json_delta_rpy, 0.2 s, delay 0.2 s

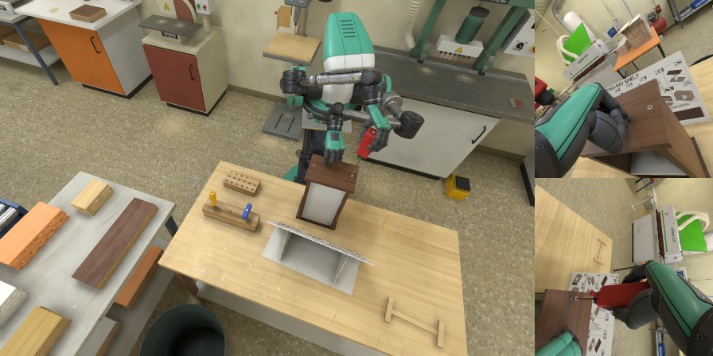R 544 63 527, 30 -26 -92, 66 75 0, 36, tips 14 22 124, 19 72 125, 4 75 125, -13 65 120, -28 69 109. L 505 -49 351, 33 -1 -94, -94 -5 -33, 0, tips 21 -44 80, 17 -49 125, 6 -43 74, -10 -40 66, -22 -39 60. Base. Camera 1261 -233 1209, -60 -5 -80, -12 99 3

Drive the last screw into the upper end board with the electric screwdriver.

{"right": {"position": {"x": -0.3, "y": -0.4, "z": -0.4}, "grip": 0.22}}
